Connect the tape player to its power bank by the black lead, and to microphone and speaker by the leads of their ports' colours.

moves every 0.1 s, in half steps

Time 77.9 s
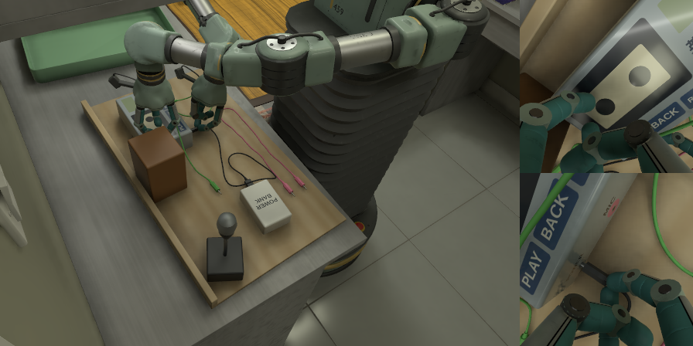C552 R479691434473594480576534555015t500528602i509505644m496507643e463607500 L456679420498600499468501595032t500472602i519490647m493478640e523610398

R476492477t500500501i486493492m518485483 L515516505i488501501
R475490476i487491492 L517516504i487500501
R473490476i486491492m519487484 L517518506i487500500
R475492480 Li483501497
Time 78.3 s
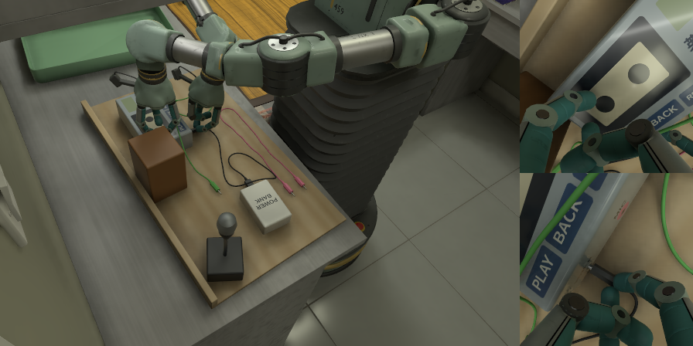C552 R478691432474594480577533555018t500529602i510511646m495507643e463606499 L456679420497600498468501595032t500472602i519491649m493478640e524610397

R479496485 L515522505504500494500i478502493
R507504501t500500499 L510522503i476503490
R526502511 L509520501
R538504519t500500499 L506510500
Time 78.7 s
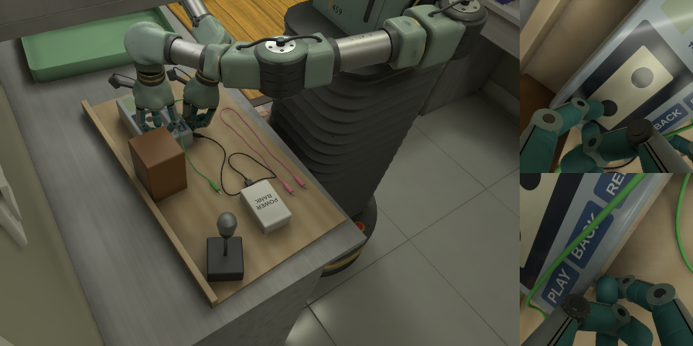C552 R475691431472594479576535555013t500528602i501503641m511494629e462606499 L456680419498600499469501595023t500472602i504494644m493478640e524610397

R538506524 L501496497
R530506522 L499490496
R522504517t500500501 L499488496
hold
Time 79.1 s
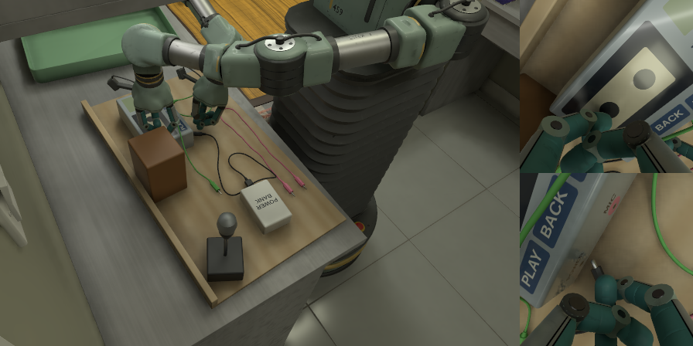C552 R480692434472594479576535555014t500528602i500503641m511493628e463608500 L456680419500600500468500595023t500472602i495494640m493478640e523610399

Lt500500499
hold
hold
Rt500499500
Lt500500501
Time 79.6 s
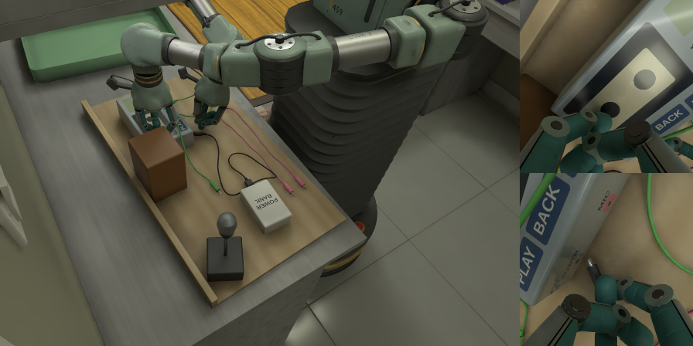C552 R481692435472594479576535555014t500528601i499503641m511493628e462608500 L456679419500600500468500595023t500472601i495494640m493478640e523610399

Ri511503506m492505509
Ri514505506m483510514
Rt500500501m483511514
Rm482512513
